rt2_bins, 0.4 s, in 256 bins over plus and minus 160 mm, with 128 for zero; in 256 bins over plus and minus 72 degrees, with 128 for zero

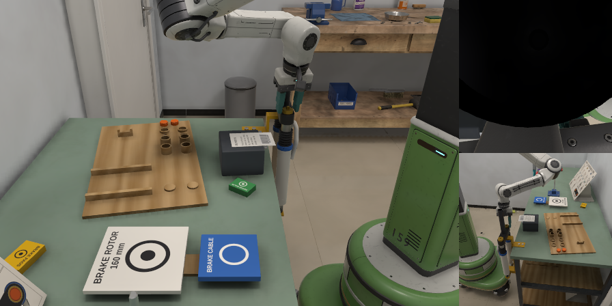R 240 -309 108, -5 -23 -97, -98 20 0, 41. Base. Camera 840 590 558, -36 -79 -49, -91 42 0

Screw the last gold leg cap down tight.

0 130 128 128 128 127 194 143 128 128 128
